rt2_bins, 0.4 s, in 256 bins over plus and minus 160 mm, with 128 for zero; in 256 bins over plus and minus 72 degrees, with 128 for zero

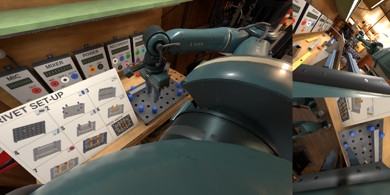R 269 -311 218, 0 0 -100, 97 -23 0, 38. L 513 157 244, -15 -99 0, -86 13 49, 35. Base. Head -49 48. Camera 81 -59 552, 44 -50 -74, -75 -66 0

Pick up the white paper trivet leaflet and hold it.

0 128 128 128 128 128 128 166 122 92 128 128 128 128 173 128 128 128 128 128
